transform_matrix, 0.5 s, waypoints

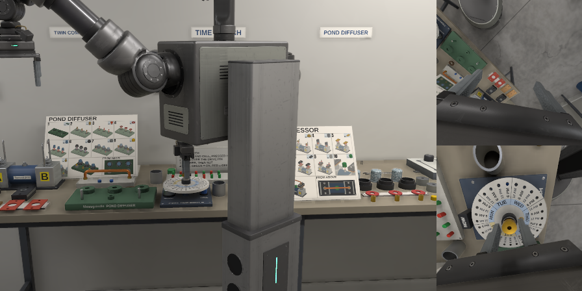R 385 -94 101, 0 0 -100, -90 44 0, 38. L 417 477 480, 0 0 -100, 0 100 0, 110. Base. Camera -899 822 587, 74 -63 -23, -64 -77 0
right matrix: -0.438 -0.899 0.002 0.385 -0.899 0.438 0.000 -0.094 -0.001 -0.002 -1.000 0.101; gripper: 0.038
left matrix: -1.000 0.000 0.000 0.417 0.000 1.000 0.000 0.477 0.000 0.000 -1.000 0.480; gripper: 0.110
base: 0.000 0.000 0.000

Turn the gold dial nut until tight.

right matrix: 0.598 -0.802 -0.001 0.385 -0.802 -0.598 0.001 -0.094 -0.002 0.000 -1.000 0.101
